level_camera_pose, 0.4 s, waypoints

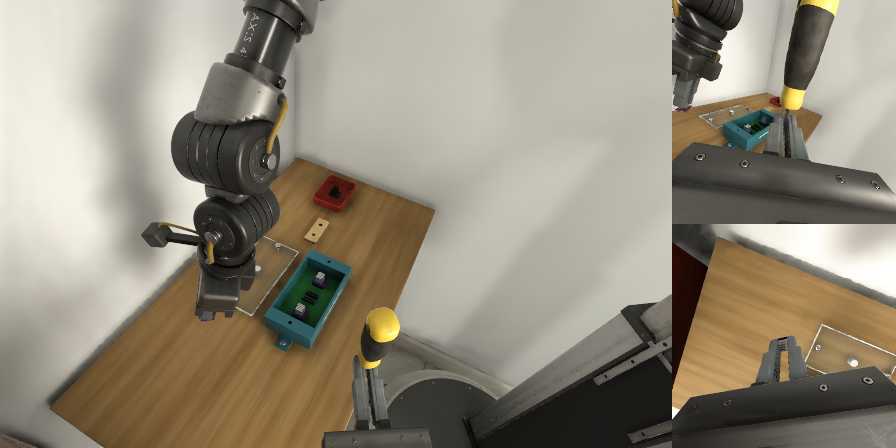R -150 494 269, -32 95 -4, -16 -1 99, 12. L 77 433 163, -7 0 100, 100 0 7, 5. Camera 1326, 7 73 68, 100 -10 0
R463623317468595496484499599012 L519608291493500600600500507005

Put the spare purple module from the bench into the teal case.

R485623327476595480437501577000 L519608291493500600600500507000
